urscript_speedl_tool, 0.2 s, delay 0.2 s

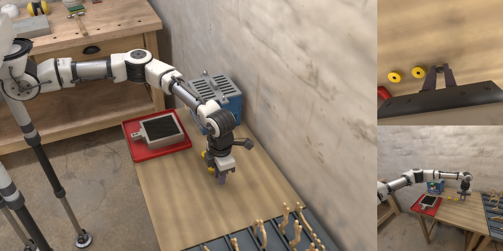R 51 840 725, -1 100 0, 33 0 -94, 19. Base. Camera 865, -4 65 76, 100 6 0

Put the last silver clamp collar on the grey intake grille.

speedl(in_tool([0.078, -0.158, -0.150, 0.00, 0.00, 0.00]), a=5)
rq_move(235)
set_base([0.000, 0.000, 0.00])
